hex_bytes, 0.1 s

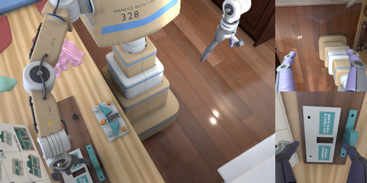R -261 997 222, 1 100 0, 89 -1 45, 111, tips 0 -64 146, 0 63 147. L 319 806 658, 0 100 0, -87 0 -50, 126, tips 0 75 146, 0 -74 147. Base. Camera 1778, -1 86 50, 100 1 0

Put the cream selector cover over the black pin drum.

7ED7FF8338008008001CA800800800800800800800800800800800800000800800800800800800800800800
